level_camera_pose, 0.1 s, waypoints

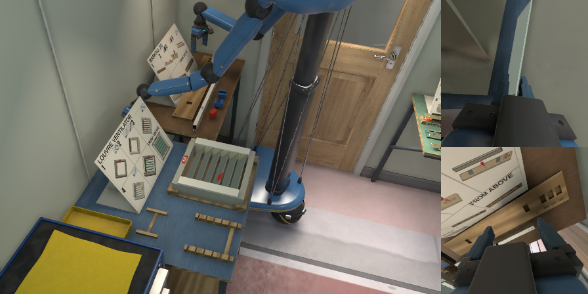R -51 1110 1931, 0 100 0, 57 0 82, 94. L -381 1241 1325, -43 80 -43, -90 -37 22, 24. Base. Camera 1292, 4 70 71, 100 -6 0
R487777733500600500557500582094 L405810581457580457410463522024 B500500500

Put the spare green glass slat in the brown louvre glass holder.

R487778733 L405810581457579457410463522000 B499500500
